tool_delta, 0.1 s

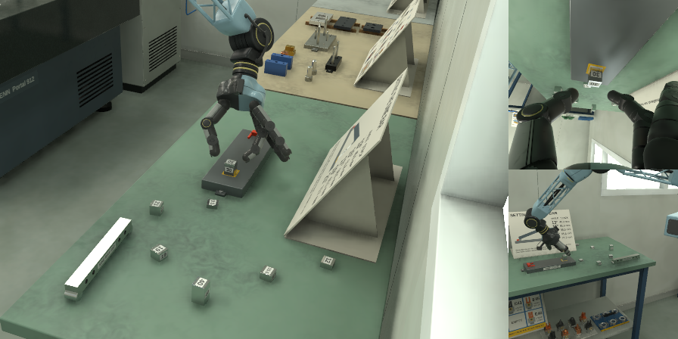R -4 624 1145, -10 77 -63, 99 3 -13, 52, tips 0 -39 175, 30 122 160, 0 36 178, -30 124 158. Base. Camera 709, 4 51 86, 100 -8 0

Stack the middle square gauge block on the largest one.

R467492500494509486501t500500500i500504496m500501500r500501499 B500500500
